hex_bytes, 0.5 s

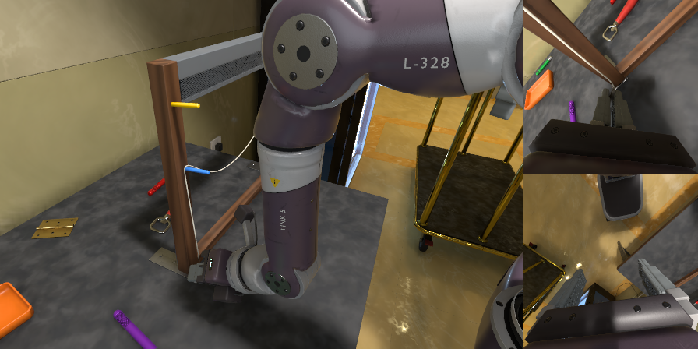R 458 171 519, 0 100 0, -88 0 -48, 94. L -95 456 372, -66 62 43, 75 60 28, 10. Camera 1296, 2 54 84, 100 -4 0

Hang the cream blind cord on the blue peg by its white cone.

8008008008008008000007F78168037EE7FA7DEFFB
